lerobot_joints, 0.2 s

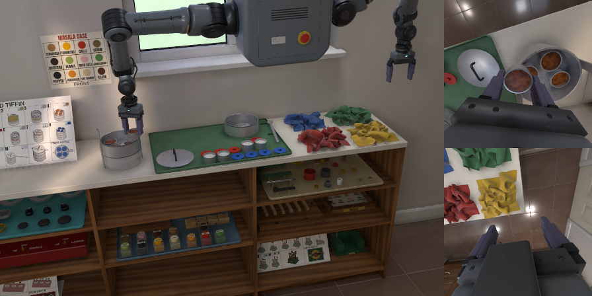R joints 14 123 -70 115 -31 12 96, 166 -626 1125, 0 0 -100, 0 -100 0, 94. L joints 47 99 -93 105 -44 -4 66, 220 581 1006, 0 0 -100, 46 89 0, 55. Torso joints 638. Base. Camera -1623 566 1822, 87 -17 -45, -22 -98 -4
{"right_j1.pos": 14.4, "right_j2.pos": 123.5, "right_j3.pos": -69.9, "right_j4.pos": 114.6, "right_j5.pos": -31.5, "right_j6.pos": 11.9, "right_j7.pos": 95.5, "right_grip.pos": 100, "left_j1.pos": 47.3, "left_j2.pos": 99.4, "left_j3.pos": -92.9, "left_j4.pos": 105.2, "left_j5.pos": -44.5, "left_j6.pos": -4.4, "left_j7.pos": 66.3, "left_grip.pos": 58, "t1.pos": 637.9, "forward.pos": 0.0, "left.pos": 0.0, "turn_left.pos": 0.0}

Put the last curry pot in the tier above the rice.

{"right_j1.pos": 14.4, "right_j2.pos": 123.4, "right_j3.pos": -69.9, "right_j4.pos": 114.5, "right_j5.pos": -31.5, "right_j6.pos": 11.9, "right_j7.pos": 95.5, "right_grip.pos": 100, "left_j1.pos": 48.7, "left_j2.pos": 93.7, "left_j3.pos": -88.8, "left_j4.pos": 95.9, "left_j5.pos": -49.9, "left_j6.pos": -1.5, "left_j7.pos": 64.4, "left_grip.pos": 48, "t1.pos": 638.0, "forward.pos": -0.1, "left.pos": 0.2, "turn_left.pos": 0.0}
